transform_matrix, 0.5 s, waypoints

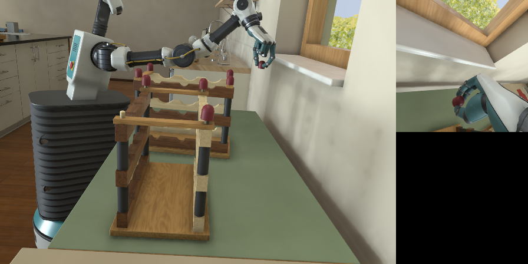R 532 -656 332, -2 3 -100, 39 -92 -4, 18, tips 15 29 124, 25 63 126, 6 61 125, -10 38 59, -21 39 53. Base. Camera -316 -1596 455, 50 81 -32, 86 -51 7
matrix: 0.920 0.391 -0.023 0.532 0.391 -0.920 0.029 -0.656 -0.010 -0.036 -0.999 0.332; gripper: 0.018; thumb: 0.015 0.029 0.124; index: 0.025 0.063 0.126; middle: 0.006 0.061 0.125; ring: -0.010 0.038 0.059; little: -0.021 0.039 0.053
base: 0.000 0.000 0.000

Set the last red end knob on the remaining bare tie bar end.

matrix: 0.783 0.622 0.014 0.463 0.622 -0.783 0.020 -0.644 0.023 -0.007 -1.000 0.481; gripper: 0.003; thumb: 0.016 0.042 0.120; index: 0.022 0.054 0.123; middle: 0.006 0.056 0.123; little: -0.021 0.040 0.053
